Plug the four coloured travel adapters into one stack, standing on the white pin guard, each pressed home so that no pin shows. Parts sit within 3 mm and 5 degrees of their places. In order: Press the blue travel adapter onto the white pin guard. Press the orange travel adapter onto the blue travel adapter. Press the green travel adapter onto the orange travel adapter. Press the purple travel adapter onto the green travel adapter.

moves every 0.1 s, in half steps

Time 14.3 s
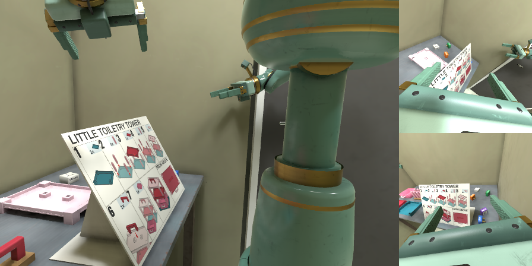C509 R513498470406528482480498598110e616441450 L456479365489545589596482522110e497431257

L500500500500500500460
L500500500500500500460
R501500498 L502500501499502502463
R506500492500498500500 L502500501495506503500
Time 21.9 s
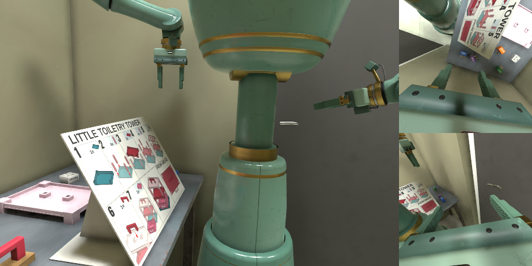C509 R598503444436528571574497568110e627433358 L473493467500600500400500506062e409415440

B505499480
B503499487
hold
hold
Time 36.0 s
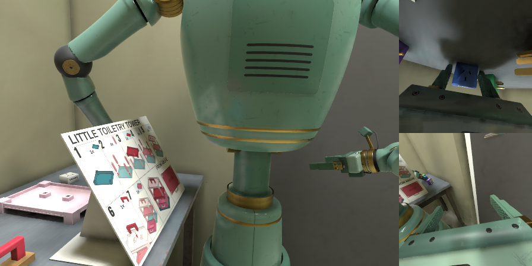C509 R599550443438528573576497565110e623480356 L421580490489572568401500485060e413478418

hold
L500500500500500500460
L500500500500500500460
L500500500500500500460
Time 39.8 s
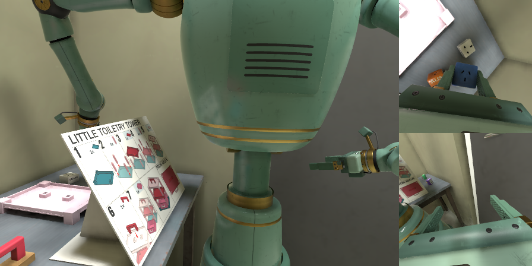C509 R599550443438528573576497565110e623480356 L392555465468590528470462587048e398439422

L496508499485524524500
L496508499485524524500
L496508499487524524500
L496510499487526524500
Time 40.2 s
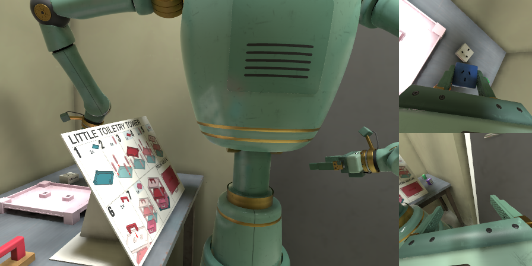C509 R599550443438528573576497565110e623480356 L391557465457587525493469595048e398445420

L496512499485526524500
L498512499485524524500e509538494
L500512500488522526500e511540493
L500514500488524526500e513542493
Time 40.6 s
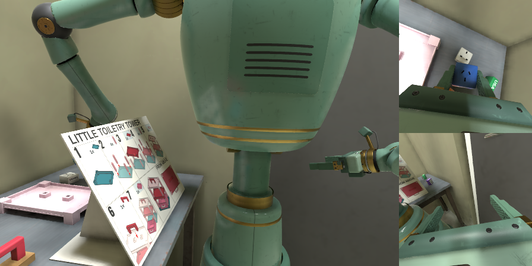C509 R599550443438529573576497565110e623480356 L391560465446580525516480597048e400454418

L500516500486524526500
L500514500485522524500
L500514500487520522500
L500512502490516519500
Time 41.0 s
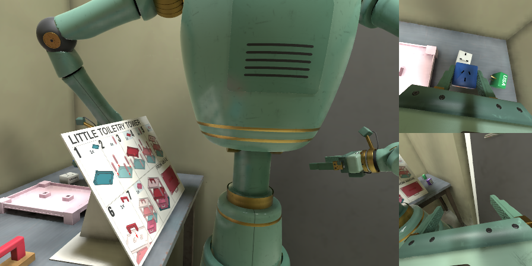C509 R599550443438528573576497565110e623480356 L390563465436572527534495594048e404462416

L502508500491512514500
L502504500496508509500
L500502500499504504500
hold
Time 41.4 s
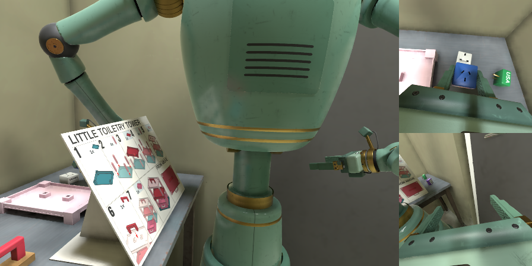C509 R599550443438528573576497565110e623480356 L391564465434569528539500592048e405466416

hold
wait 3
L490500502
L477500507
L459502516498500500500
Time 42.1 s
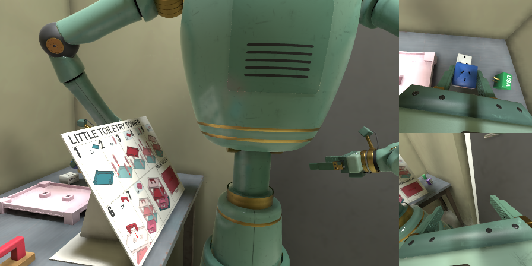C509 R599550443438528573576497565110e623480356 L387564466433569528539500592048e405466416

L441504520
L439506520
L447508519
L468508512
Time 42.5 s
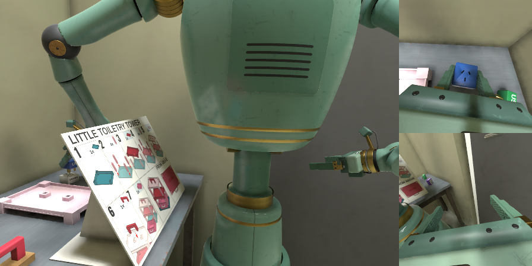C509 R599550443438528573576497565110e623480356 L375566471433569527538501592048e405466418

L486506503
L496502501500502502500
hold
L500500500500500500500
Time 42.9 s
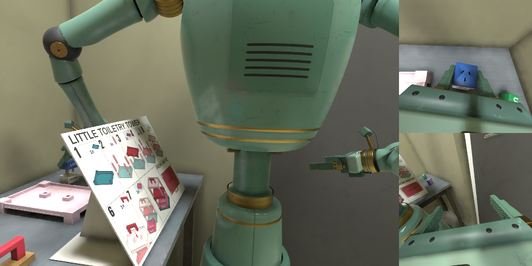C509 R599550443438528573576497565110e623480356 L374567471433569528539501592048e406467419

hold
hold
L500500500
L500504500
L500506500
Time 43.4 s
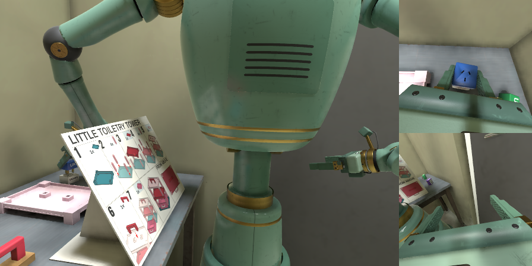C509 R599550443438528573576497565110e623480356 L374567471433569528539501592048e406467419

L502508500
L502510500
L502514500
L498512500
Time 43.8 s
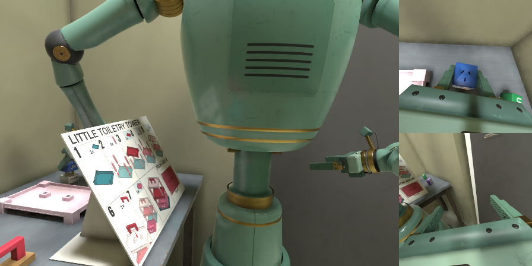C509 R599550442438528573576498565110e623480356 L374569471433569527539501592048e407469419

L500512500
L500512500
L500512500
L500514500
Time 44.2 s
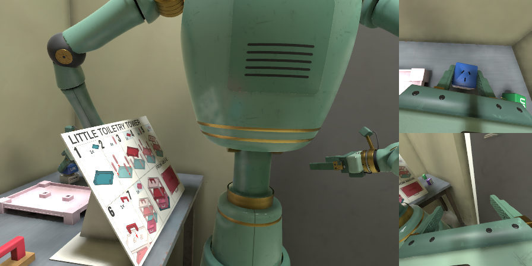C509 R600550442438528573576498565110e623480356 L374571471433569528539501592048e408471419

L500516500
L500516500
L500516500
L500518500
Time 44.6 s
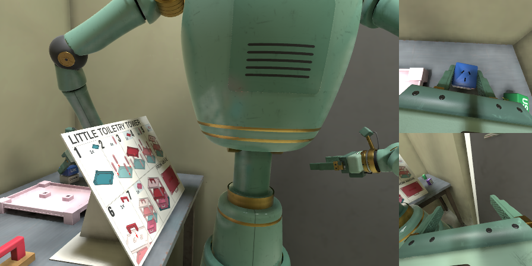C509 R600550442438528573576498565110e623480356 L374573471433568528539501592048e409473419

L500518500
L500518500
L500520498
L500524498
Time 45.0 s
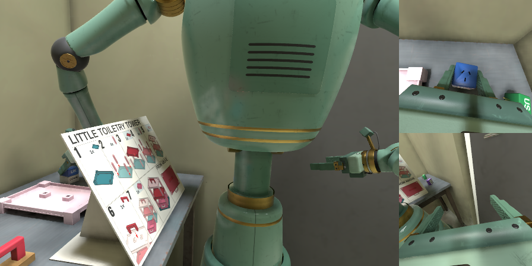C509 R600550442438528573576498565110e623480356 L374574471433568528539501592048e410474419

L496504501500500500500
L498504500500500498500
hold
hold
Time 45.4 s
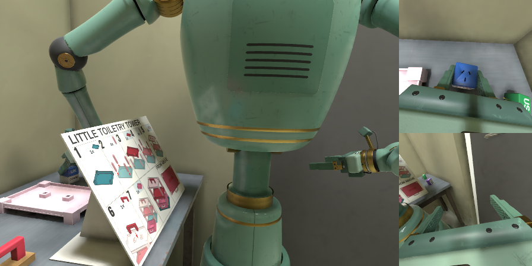C509 R599550443438528573576497565110e623480356 L374574471433569528539501592048e409473419

hold
hold
L498500500
hold
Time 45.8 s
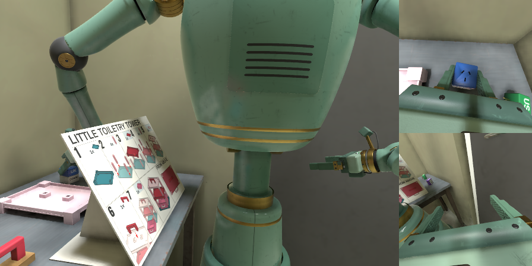C509 R599550442438528573576498565110e623480356 L374574471433569528539501592048e409473419

hold
hold
L500500500
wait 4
L500500500500500500518
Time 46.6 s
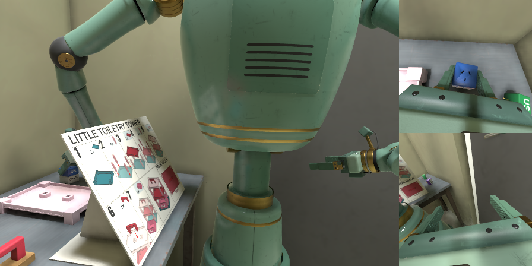C509 R599550443438528573576497565110e623480356 L374574471433569528539501592049e409473419

hold
hold
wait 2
L503498497
L507492496
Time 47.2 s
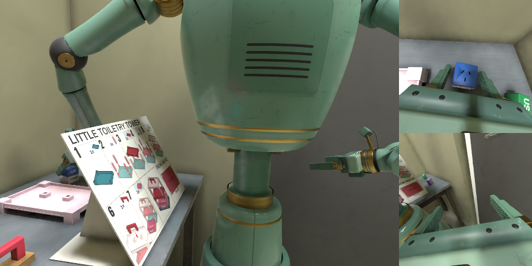C509 R599550443438528573576497565110e623480356 L374573471433569528539501592066e409473419

L511484495
L517474494500498498500
L522464491
L523462493501496496500
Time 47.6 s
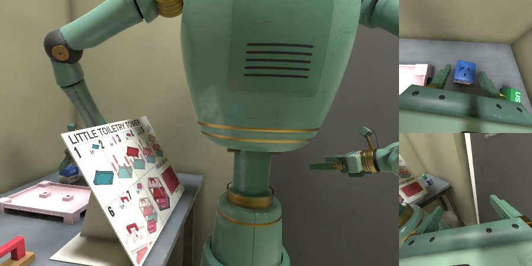C509 R599550443438528573576497565110e623480356 L378568469434570527539501592066e406468418

L524464496502494491500
L521470503505488485500
L518478508505484478500
L515484511504480474500
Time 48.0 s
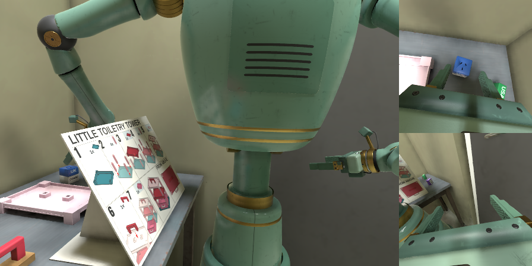C509 R599550443438528573576497565110e623480356 L383561470440576524531494595066e402460418

L513488511506478472500
L513492513508478471500
L513494513508478471500
L513496511506478472500
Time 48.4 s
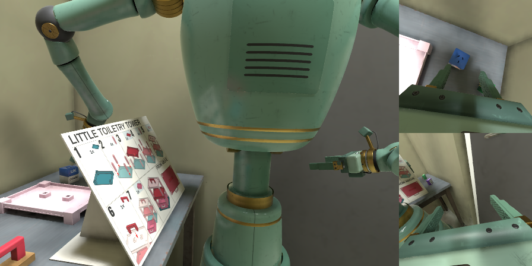C509 R599550443438528573576497565110e623480356 L386560472453586519512484598066e401454420

L512500509506476474500
L512502509508476473500
L512502507510478473500
L512504506510476473500
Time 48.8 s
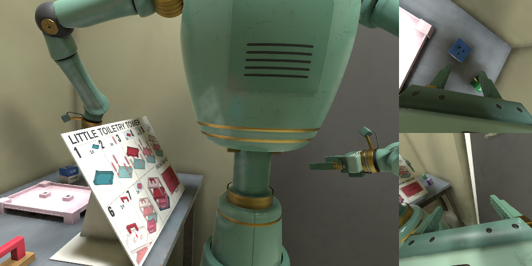C509 R599550443438528573576498565110e623480356 L388560474468593518491478597066e400451421

L512506506510476473500
L512506506511478475500
L511508504512478474500
L511506502512478473500
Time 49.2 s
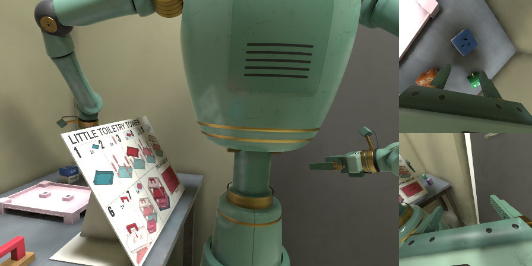C509 R599550443438528573576498565110e623480356 L391562475484596521469474592066e400450421

L511504502512478473500
L510504500512478473500
L511502495512478473500
L511498493512480473500
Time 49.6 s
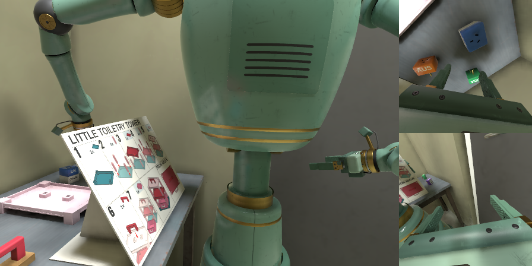C509 R599550443438528573576497565110e623480356 L393563475500596529449475582066e399449421

L512498489510480473500
L517496484512480473500e500510467
L522496478512480471500e505520443
L522498470511482469500e512532429
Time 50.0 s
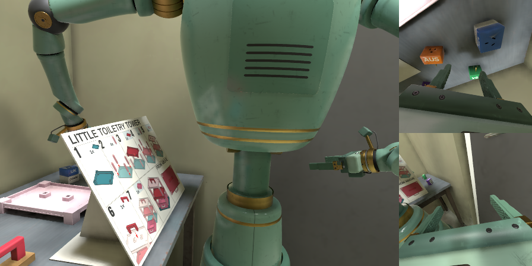C509 R599550443438528573576498565110e623480356 L397562472515592538432482571066e399450414

L524500463514484470500e522542417
L528504452514486470500e532552408
L528510444512488471500e543558410
L529512448510490471500e548560425
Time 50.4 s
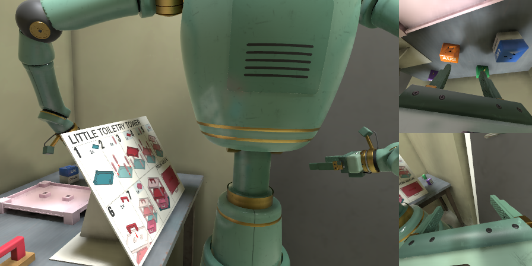C509 R599550443438528573576497565110e623480356 L402563462530583548422492562066e406460396

L525512457507492478500e543552447
L519512469505496485500e535538465
L512508483504498491500e523526482
L506504492501500496500e512514491
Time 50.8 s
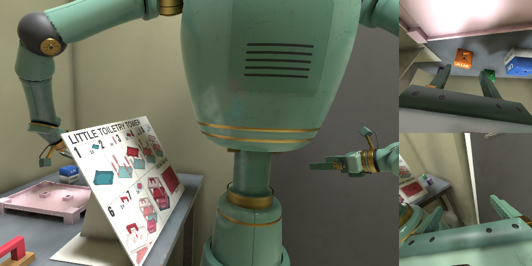C509 R599550443438528573576497565110e623480356 L406565454538576552419500559066e413469387

Le503506497
hold
hold
hold
hold
